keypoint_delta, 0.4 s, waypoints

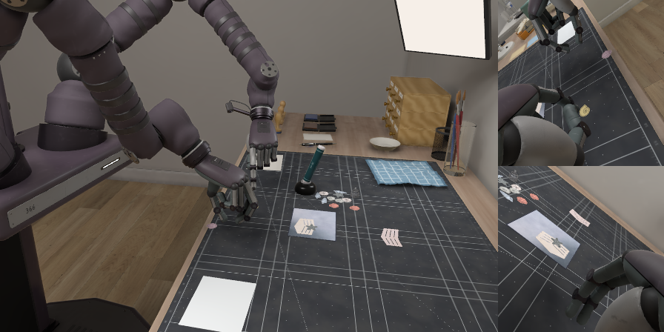R -31 453 837, 9 100 1, 98 -9 -16, 18, tips 15 26 139, 24 59 141, 6 59 140, -9 32 70, -22 32 63. L 26 460 1091, 0 100 0, -2 0 100, 0, tips 32 -81 95, 22 -121 138, 5 -32 67, -9 -30 61, -22 -31 56. Camera 509, 1 37 93, 100 -2 0

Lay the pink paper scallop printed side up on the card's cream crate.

R459512536493499500502499499t500500500i501501500m500500500r500500500l501500500 L518501523499500502500501502t500499503i500500500m500501501l500500500
